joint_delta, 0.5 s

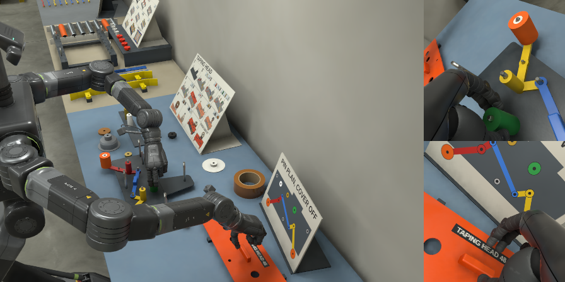R joints 89 62 -106 76 80 -37 22, 579 -440 73, 0 0 -100, 100 0 0, 38, tips 15 20 124, 24 73 125, 6 73 125, -10 40 66, -21 39 60. L joints 84 23 -99 93 105 -47 -39, 403 -45 69, 1 0 -100, 18 98 0, 23, tips 15 -26 124, 24 -63 125, 6 -65 125, -10 -43 56, -22 -42 51. Torso joints 338. Base. Camera 128 -1243 1063, 32 76 -56, 92 -38 1

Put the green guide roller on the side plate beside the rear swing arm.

R500500500501500500500501t500500500i500500500m500500500r500500500l501500500 L554519531534523459542516t500509500i501489500m500490500r500502502l501501502 B500500500
